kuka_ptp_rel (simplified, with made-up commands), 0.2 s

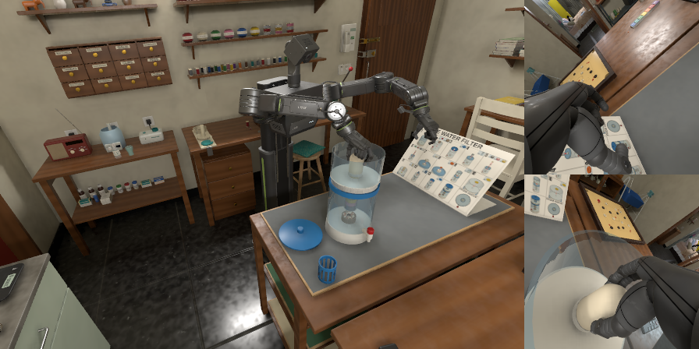R joints 127 46 -123 100 95 -49 31, 577 -181 1102, 0 0 -100, 93 37 -1, 42, tips 12 7 105, 21 61 105, 5 63 105, -8 33 51, -18 33 45. L joints 104 47 -101 87 83 -57 30, 631 211 1064, 0 -1 -100, -97 26 0, 34, tips 13 -7 93, 13 -71 93, 5 -37 62, -8 -34 56, -18 -33 50. Torso joints 723. Base. Camera 1044 -946 1570, -70 50 -52, 61 79 -7

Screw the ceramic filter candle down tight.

R: PTP_REL {A1 0.46, A2 -1.99, A3 0.02, A4 1.14, A5 -5.87, A6 -5.08, A7 15.34}
R: GRIP(27.2)
L: PTP_REL {A1 0.08, A2 -0.01, A3 0.03, A4 0.02, A5 0.04, A6 -0.09, A7 0.00}
L: GRIP(34.4)
